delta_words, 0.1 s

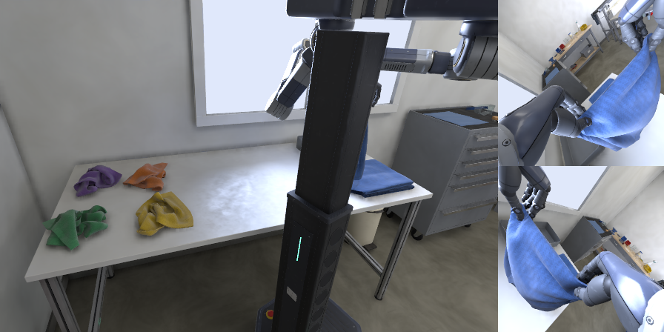R 461 268 1084, 11 99 11, 68 -15 72, 3, tips 11 33 124, 22 51 126, 4 51 127, -12 47 122, -28 48 109. L 377 268 1273, 15 99 1, -99 15 -9, 0, tips 23 -36 125, 22 -53 127, 5 -49 126, -11 -43 120, -27 -49 109. Base. Camera 1491, 2 46 89, 100 -4 0

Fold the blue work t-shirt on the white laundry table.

R right 0 tipaway 0 close 3t511546475i496473486m502483490r501494497l500500500 L away 1t499456474i496529485m500512493r500500499l500500500 B497503475
